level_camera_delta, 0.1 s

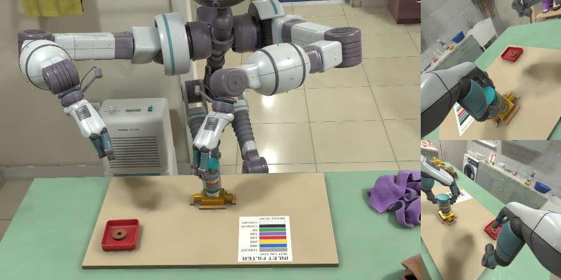R -359 902 1366, 21 97 8, 37 -1 -93, 30, tips 24 24 133, 25 93 135, 8 54 93. L -75 968 1353, 1 100 0, 44 0 90, 45, tips 22 -24 153, 34 -89 154, 9 -90 154. Camera 1103, -4 54 84, 100 8 0

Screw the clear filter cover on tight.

R500500500500500500501t500500500i500500500m500500499 L501501499501540502485t501474494i499512497m500512496
